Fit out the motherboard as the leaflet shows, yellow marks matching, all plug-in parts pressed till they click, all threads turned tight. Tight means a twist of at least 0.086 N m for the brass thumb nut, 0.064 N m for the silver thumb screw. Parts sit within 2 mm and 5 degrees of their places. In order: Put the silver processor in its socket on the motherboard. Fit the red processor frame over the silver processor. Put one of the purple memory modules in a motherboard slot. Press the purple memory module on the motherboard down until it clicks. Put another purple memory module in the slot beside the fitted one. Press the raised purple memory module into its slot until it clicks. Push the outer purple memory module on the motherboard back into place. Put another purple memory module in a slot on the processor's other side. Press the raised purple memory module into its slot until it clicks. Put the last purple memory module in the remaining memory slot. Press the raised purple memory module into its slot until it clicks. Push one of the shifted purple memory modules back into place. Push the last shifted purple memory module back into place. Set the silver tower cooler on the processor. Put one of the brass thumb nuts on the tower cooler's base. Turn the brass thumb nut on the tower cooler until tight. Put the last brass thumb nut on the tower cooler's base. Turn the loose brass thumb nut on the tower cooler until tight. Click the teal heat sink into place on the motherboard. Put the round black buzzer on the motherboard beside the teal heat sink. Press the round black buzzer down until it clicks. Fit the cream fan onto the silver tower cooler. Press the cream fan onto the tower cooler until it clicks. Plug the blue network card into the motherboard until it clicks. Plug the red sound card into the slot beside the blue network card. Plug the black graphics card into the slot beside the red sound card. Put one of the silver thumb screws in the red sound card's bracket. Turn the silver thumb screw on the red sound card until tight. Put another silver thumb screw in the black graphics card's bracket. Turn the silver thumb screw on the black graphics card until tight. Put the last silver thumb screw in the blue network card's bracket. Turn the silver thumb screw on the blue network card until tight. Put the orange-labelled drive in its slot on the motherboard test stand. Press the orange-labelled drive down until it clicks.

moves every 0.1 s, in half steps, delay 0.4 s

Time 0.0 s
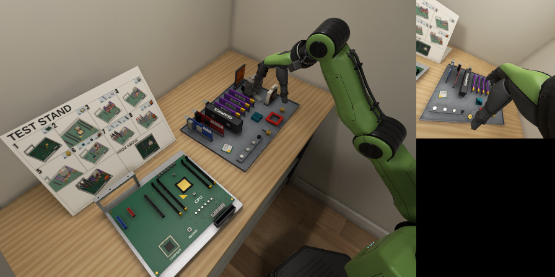C551 R543617393500600500445500584096t515488623i521606624m504606625r487607622e603619346

hold
Rm500498500
Ri498500500m500481499r500489501
Ri496500500m500456485r500458494
Ri495500500m502445462r502437467
Rm502460457r503450448
Ri498500500m502483470r502479458
Rr501497480
Rm500499494r500499493
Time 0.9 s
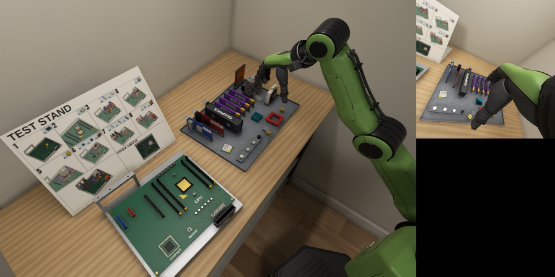C551 R543617393500600500445500584085t515488623i518605624m504571617r487576620e603619346

Rm500500495r500500495
R500498500
R500490500e500490500
R500480500e500480500
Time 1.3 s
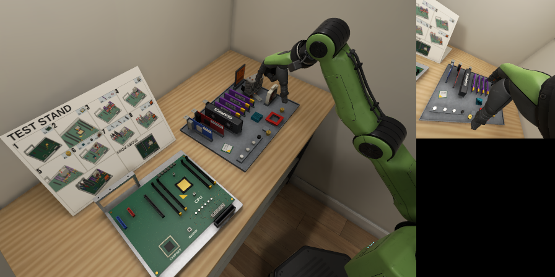C551 R543617393500600500445500584071t515488623i515605624m506543579r490540570e603619346

R500470500e500470500
R500464500e500464500
R500456500e502456498
R498446500e502450496
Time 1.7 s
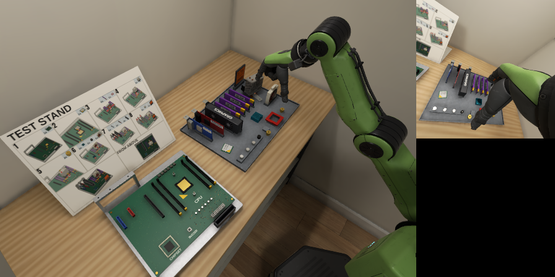C551 R543616393500600500445500584072t515488623i515606624m506543574r490540566e603618346

R498442500e504446494
R498446500e502450496
R498452502e500454500
R498452502e500454500
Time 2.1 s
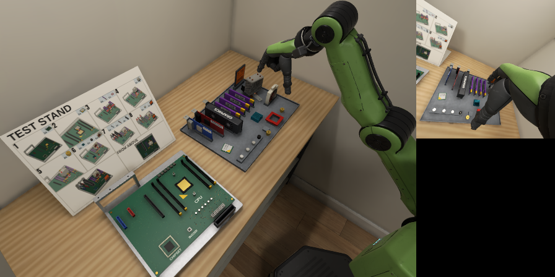C551 R543609393500600500445500584072t515488623i515606624m506543574r490540566e603611346

R498452502e500454500
R498452500e500454500
R498452502e500454500
R498454502e500454500
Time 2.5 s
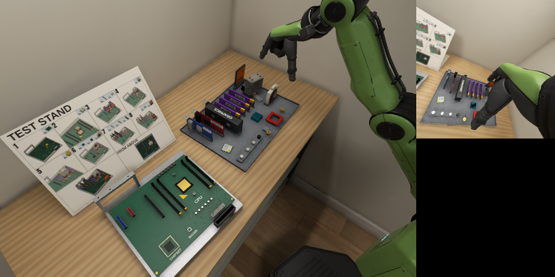C551 R543596392499600501445499584072t515488623i515606624m506543574r490540566e604600346

R498452502e500454500
R498452500e500454500
R498450500e502452498
R498450500e500454498
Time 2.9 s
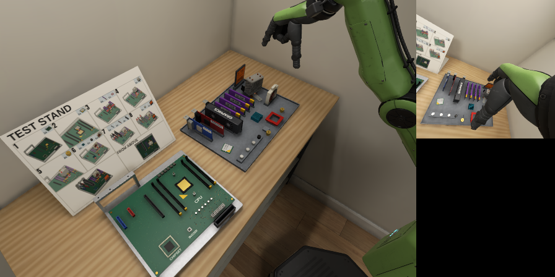C551 R543588392499600501446499584072t515488623i515606624m506543574r490540566e604590346

R498450502e502454498
R498452502e500454500
R498454502e500456500
R498452500e500454500
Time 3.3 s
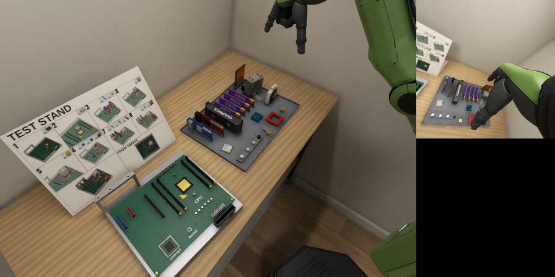C551 R543577392499600501446499584072t515488623i515606624m506543574r490540566e604580346

R498452500e500454500
R498450500e500454498
R498452502e500454500
R498458502e498458502
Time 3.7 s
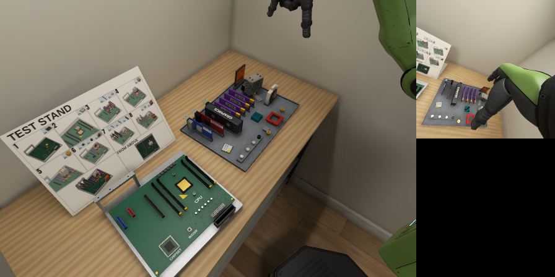C551 R543567393499600501445499584072t515488623i515606624m506543574r490540566e604570346

R500468502e496466506
R500480500e498478502
R500490500e500490500
hold
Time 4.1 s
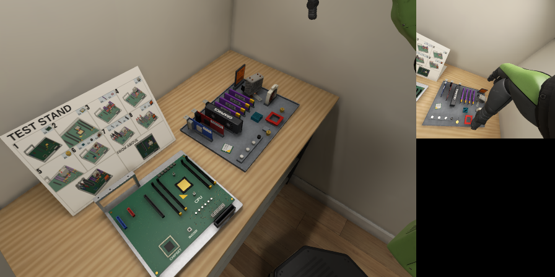C551 R543558392499600501445499584072t515488623i515606624m506543574r490540566e604560346

hold
hold
B504500506
B512500520
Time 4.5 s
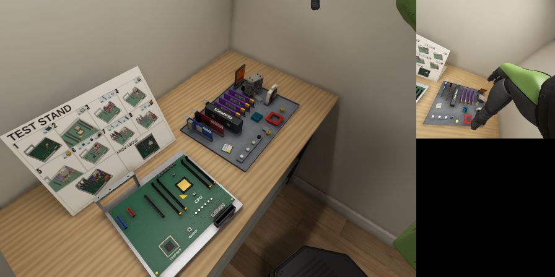C551 R543553393500600500445500584072t515488623i515606624m506543574r490540566e603555346

R496500500 B520501534
B521501536
B515500524
B506500511
R512492495 B500500510
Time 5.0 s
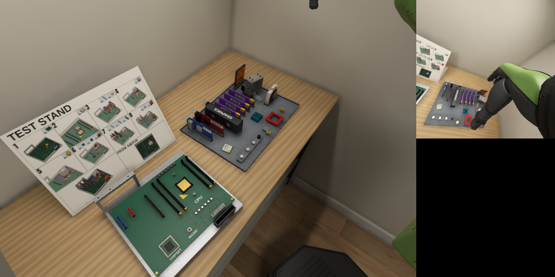C551 R542553392500600500444500583072t515488623i515606624m506543574r490540566e600555347

B499500519
B500500530
B500500541
R494502500 B500500550
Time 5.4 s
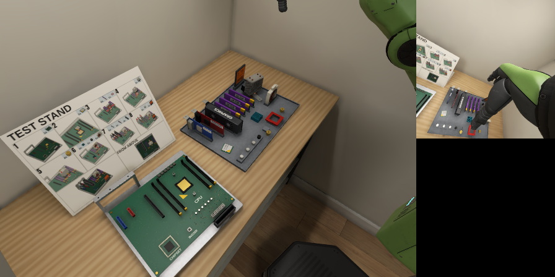C551 R525554391501600500438501578072t515488623i515606624m506543574r490540566e591555350

B500500559
R502498494 B500500566
B500500572
B500500576
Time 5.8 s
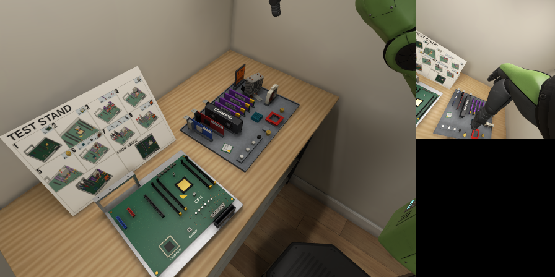C551 R518553382500600500431500573072t515488623i515606624m506543574r490540566e586555347

B500500579
R500498498 B500500581
B500500582
B500500581
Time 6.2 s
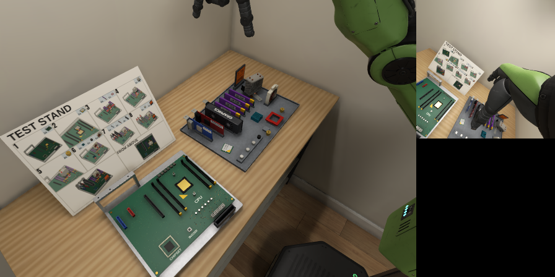C551 R501553359500600500419500558072t515488623i515606624m506543574r490540566e574555337

B500500579
B500500575
B500500570
B500500563
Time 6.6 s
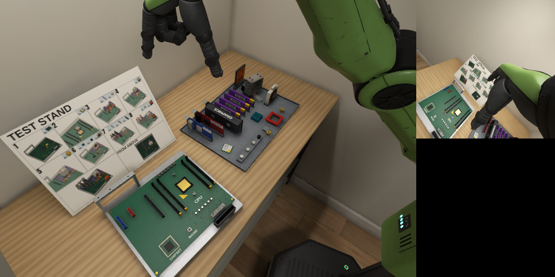C551 R485553326500600500407500538072t515488623i515606624m506543574r490540566e561555323

B500500556
R500500502 B500500547
B500500538
R500498504 B500500528
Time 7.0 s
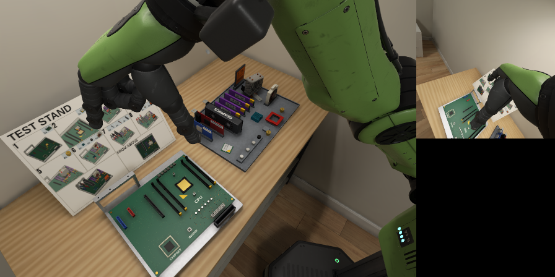C551 R479553297500600500402500518072t515488623i515606624m506543574r490540566e553555307

B500500518
hold
R500500502
hold
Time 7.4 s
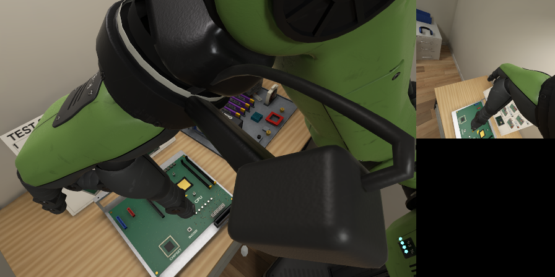C551 R478553272500600500400500502072t515488623i515606624m506543574r490540566e550555296

R500500502
hold
hold
R471490517490504510500t500504501i500496501
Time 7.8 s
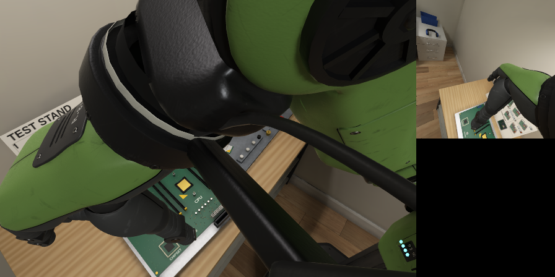C551 R478553267500600500400500498072t515488623i515606624m506543574r490540566e549555294

R442480533479510521500t500512501i500489501
R430478547475512525500i500488501
R431478551477512527500t500511499i500487495
R437476551477512527500t500510494i500487487
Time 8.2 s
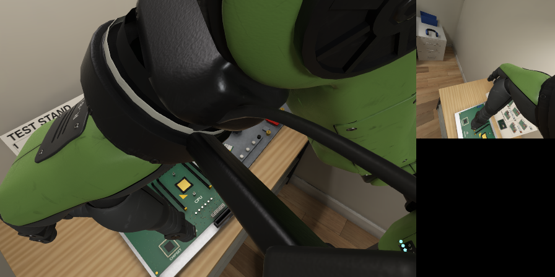C551 R477553268499600499400499499071t515488623i515605624m506543574r490540566e549555294

R441476555477514527500t500513486i500487483
R441478561477514527500t501511484i501490488
R443480567479516527500t501510488i501497495
R448482574479516527500t500505495i500497499
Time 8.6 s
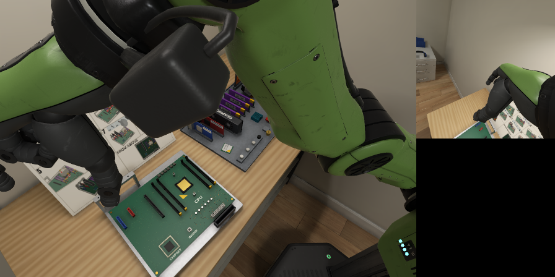C551 R462548277480596483402481509048t515502624i515588622m506543574r490540566e542561301

R452484578481516527500t500503498i500497500
R456486582481516529500t500502499i500498499
R460488586481516529500t500507498i501494498m500500498r500501498
R466490590483518529500t500501500i500498500m500501500r500500499
